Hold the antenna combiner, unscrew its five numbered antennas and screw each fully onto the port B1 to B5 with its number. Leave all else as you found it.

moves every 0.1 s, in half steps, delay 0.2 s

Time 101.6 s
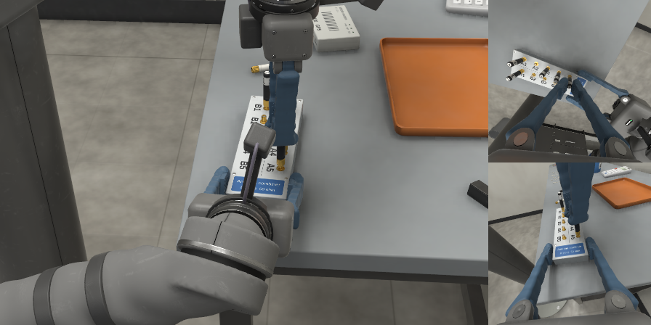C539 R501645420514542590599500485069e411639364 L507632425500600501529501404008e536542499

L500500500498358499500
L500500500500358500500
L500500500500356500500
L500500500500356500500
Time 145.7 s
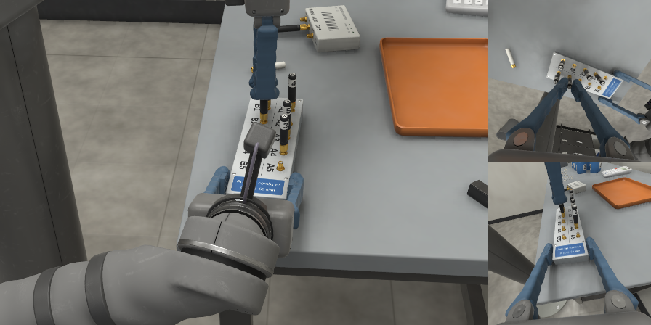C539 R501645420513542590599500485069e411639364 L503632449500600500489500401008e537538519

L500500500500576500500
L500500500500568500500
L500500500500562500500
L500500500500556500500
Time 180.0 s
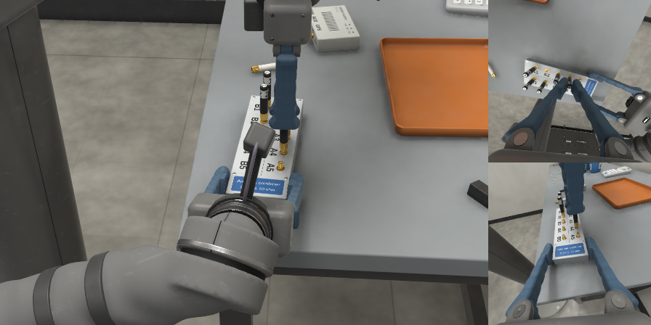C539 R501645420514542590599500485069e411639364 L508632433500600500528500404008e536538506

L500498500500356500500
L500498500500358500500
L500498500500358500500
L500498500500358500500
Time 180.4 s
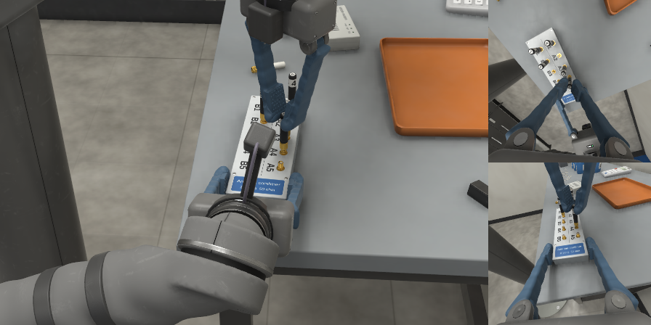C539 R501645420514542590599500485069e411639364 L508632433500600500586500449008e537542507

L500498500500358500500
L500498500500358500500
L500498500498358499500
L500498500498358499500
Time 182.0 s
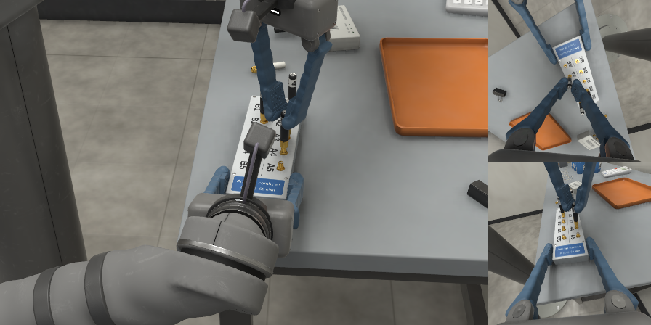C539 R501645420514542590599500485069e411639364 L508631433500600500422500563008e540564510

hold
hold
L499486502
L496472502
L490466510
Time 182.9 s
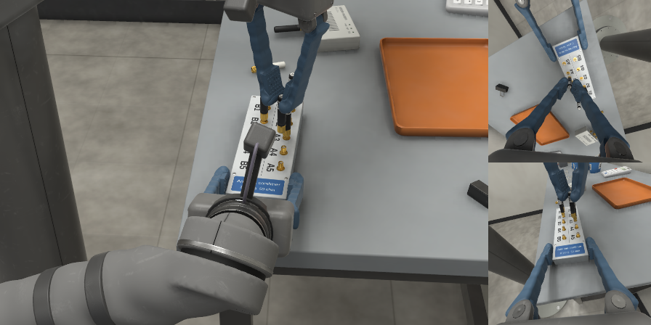C539 R501645420514542590599500485069e411639364 L506625436501600500422501563008e540561512

L479524527
L490528513
L496524505
hold
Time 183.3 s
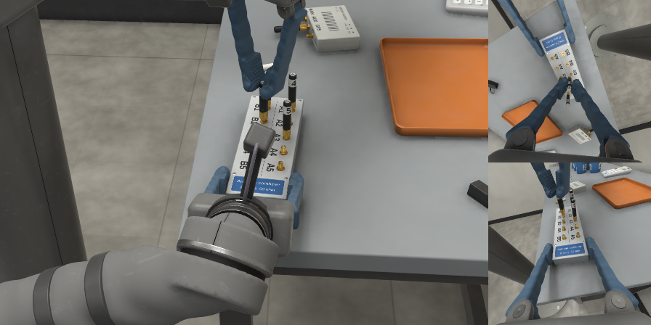C539 R501645420514542590599500485069e411639364 L502628441500600500422500563008e540563516

hold
hold
hold
L500504497
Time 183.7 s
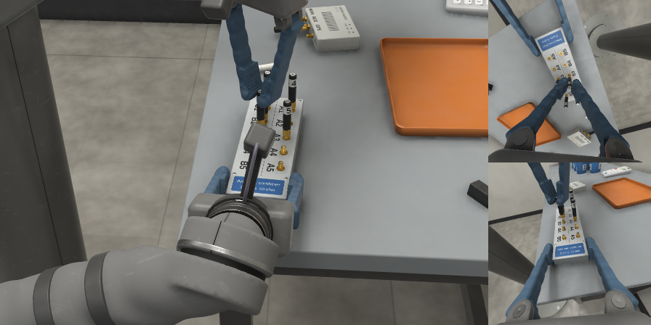C539 R501645420514542590599500485069e411639364 L501630442500600500422500563008e540564516

L501508496
L501510496
L501508498
L500506500
L500504500
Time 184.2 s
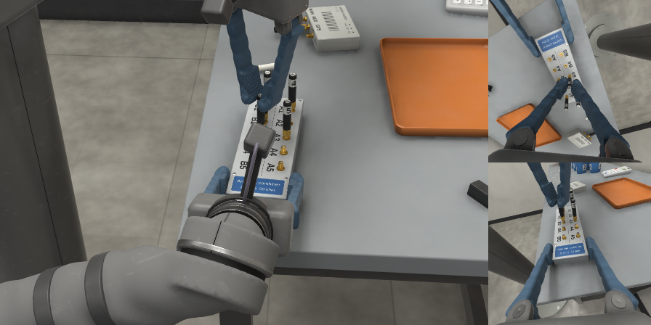C539 R501645420514542590599500485069e411639364 L501631441500600500422500563008e540565515

L500504500
hold
L501502498
hold
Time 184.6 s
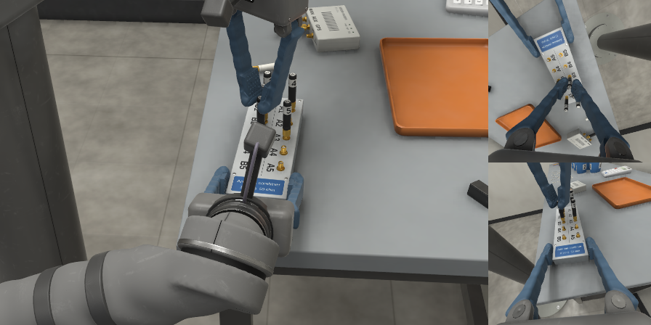C539 R501645420513542590599500485069e411639364 L501632441500600500422500563008e540565515

hold
L501502498500548500500
L501502498500596500500
L501502498500632500500
L501502498500640500500
L501502498500642500500
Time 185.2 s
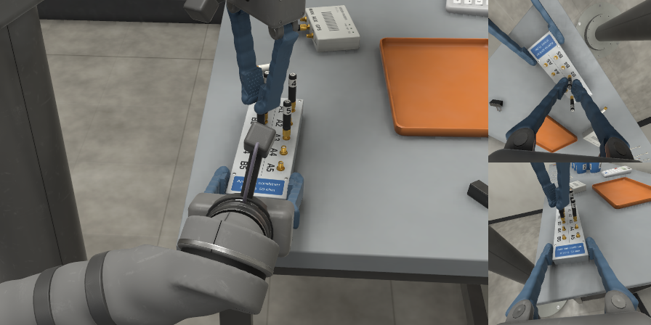C539 R501645420513542590599500485069e411639364 L501632441500600500456500590008e540561515

L501502498500644500500
L501502498498644499500
L501502498498644499500
L501502498500644500500
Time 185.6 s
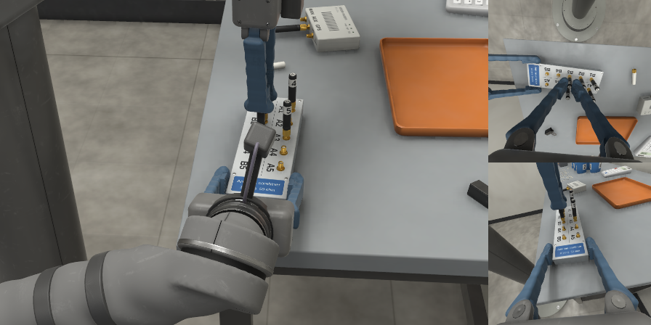C539 R501645420513542590599500485069e411639364 L501632441500600500539500592008e540554514

L501502498500644500500
L501502498500644500500
L501502498500644500500
L501502498500644500500
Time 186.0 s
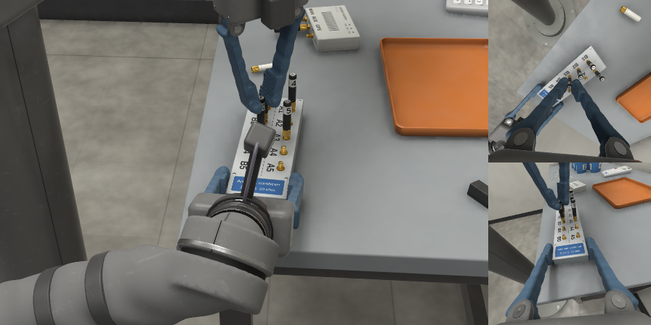C539 R501645420513542590599500485069e411639364 L501632441500600500595500530008e539547513

L501502498500644500500
L500502497500644500500e490462490
L500502497500644500500e490462490
L500502497500644500500e490464490
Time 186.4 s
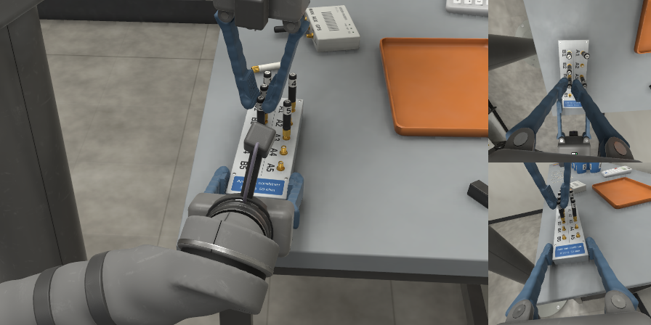C539 R501645420514542590599500485069e411639364 L501632441500600501585500448008e537541512

L501502498499642502500e492468491
L501502498499642502500
L500502497500644500500
L500502497498644499500
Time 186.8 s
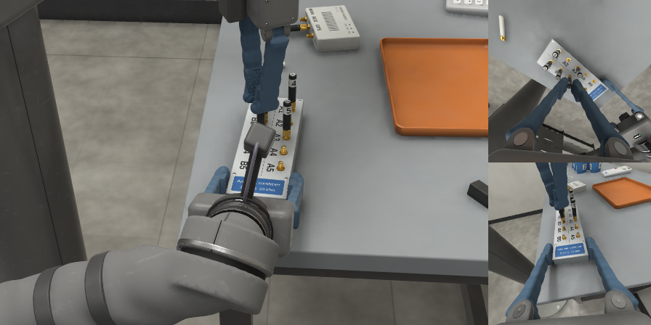C539 R501645420514542590599500485069e411639364 L501632441499600500506500400008e536535511

L500502497498644499500
L501502498500644500500
L501502498500636500500
L501502498500596500500
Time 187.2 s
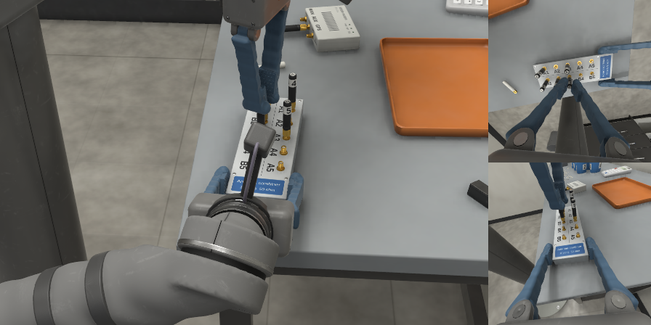C539 R501645420514542590599500485069e411639364 L501632441500600500436500423008e534531509

L501502498500550500500
hold
hold
hold
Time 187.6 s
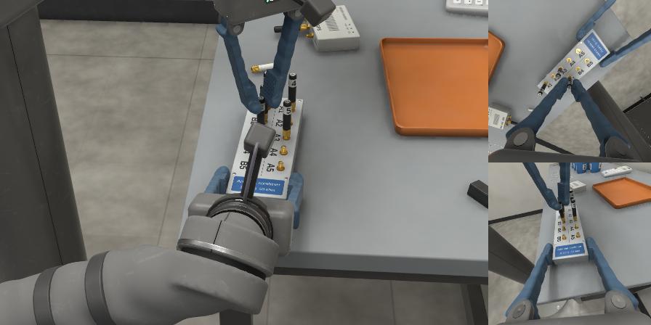C539 R501645420514542590599500485069e411639364 L501632441500600500410500456008e534529508

L500500500
hold
hold
hold
L500500500500500500510
L500500500500500500505
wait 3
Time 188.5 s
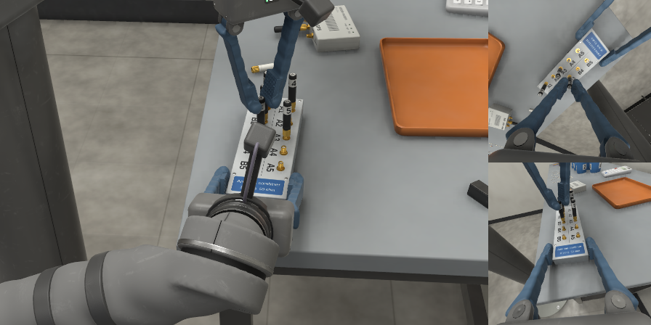C539 R501645420514542590599500485069e411639364 L501632441500600500410500456011e534529509

hold
L500500500500496500500
L500500500500462500500
L500500500500416500500
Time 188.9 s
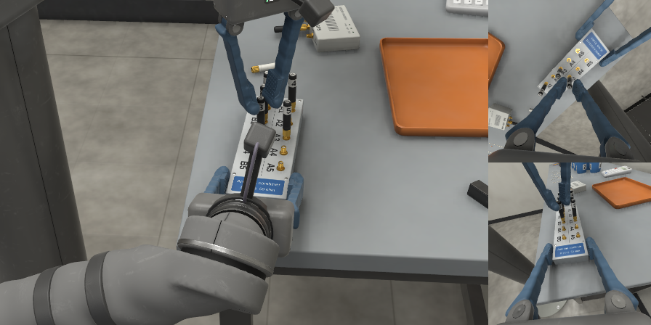C539 R501645420514542590599500485069e411639364 L501632441500600500410500456014e534529508

L500500500500380500500
L499500502500364500500
L498498499500358500500
L499500502500356500500
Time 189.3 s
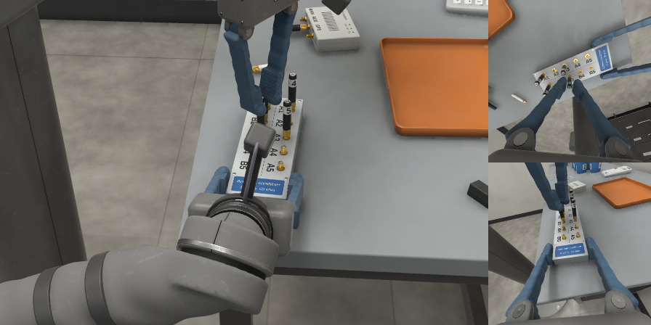C539 R501645420514542590599500485069e411639364 L501632441500600500451500413014e535532510

L500500500500358500500
L500500500501358498500
L500500500500358500500
L500500500500358500500
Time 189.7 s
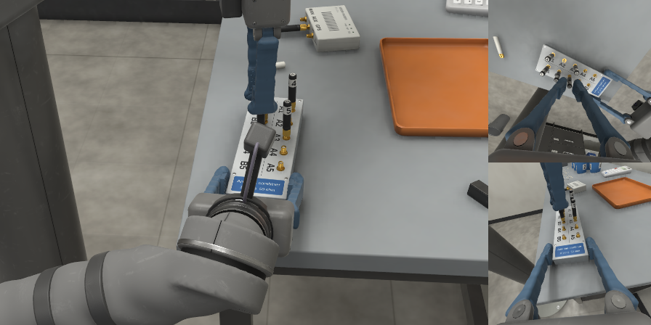C539 R501645420514542590599500485069e411639364 L501632441500600500544500410014e536536511

L500500500500358500500
L500500500500358500500
L500500500500358500500
L500500500500358500500
